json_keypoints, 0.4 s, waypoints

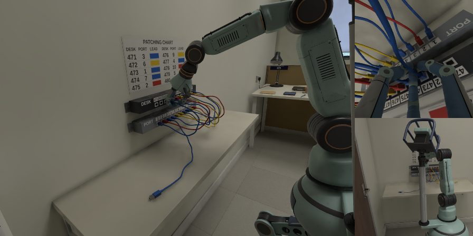R 543 102 206, 53 -3 -85, 78 40 48, 6, tips 0 -10 147, 15 8 145, -6 2 145. Base. Camera 43 728 413, 57 -75 -33, -80 -59 -6
{"arm": {"points": [479.7, 105.9, 307.3, 533.3, 97.3, 199.5, 553.7, 107.7, 211.9], "thumb": [0.0, -10.1, 147.4], "index": [14.5, 8.1, 144.9], "middle": [-5.9, 1.9, 145.3]}, "base": [0.0, 0.0, 0.000]}

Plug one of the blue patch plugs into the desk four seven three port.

{"arm": {"points": [486.4, 106.9, 306.2, 531.0, 94.0, 192.8, 569.7, 114.0, 216.6], "thumb": [0.0, -7.4, 146.1], "index": [25.8, 14.8, 146.4], "middle": [-16.2, 25.3, 151.3]}, "base": [0.1, 0.0, 0.000]}
